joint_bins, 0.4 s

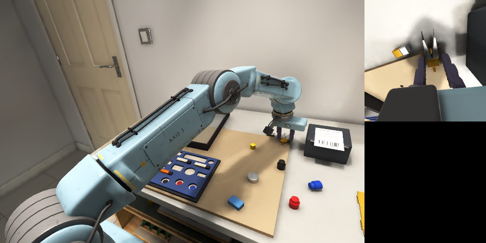R joints 16 69 -9 45 -8 68 -36, 749 -240 32, 13 -3 -99, -12 -99 2, 31. Torso joints 502. Base. Camera 16 -303 499, 72 50 -48, 51 -85 -12

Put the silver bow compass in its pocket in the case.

128 128 128 129 128 127 128 0 128 128 128 128
